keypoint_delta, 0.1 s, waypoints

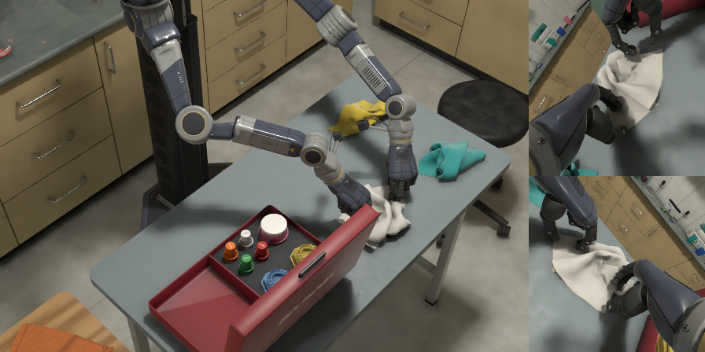R 237 1506 1231, 1 100 0, 91 0 -41, 32, tips 15 23 124, 24 70 125, 7 71 126, -10 40 66, -22 39 60. L 359 1538 1338, 0 100 0, -5 0 100, 35, tips 15 -21 124, 24 -71 126, 6 -72 125, -10 -40 66, -21 -39 59. Base. Camera 2353, 0 74 67, 100 0 0

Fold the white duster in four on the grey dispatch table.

R496506510507500497493500503t500506499i499498499m500496499r500500499l500501499 L500504500499500506499501497t500500500i500498500m500499500r500500500l500500501 B500500500
